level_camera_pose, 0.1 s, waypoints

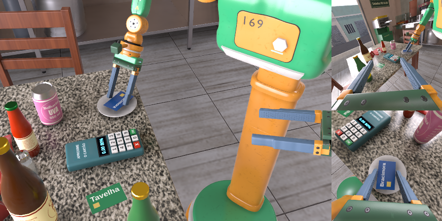R -151 612 752, -29 85 -44, -83 0 55, 54. L 177 404 413, -92 20 35, 38 15 91, 80. Camera 1402, 0 66 75, 100 1 0
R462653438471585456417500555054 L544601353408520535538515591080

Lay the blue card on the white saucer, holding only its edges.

R462653438471585456417501556049
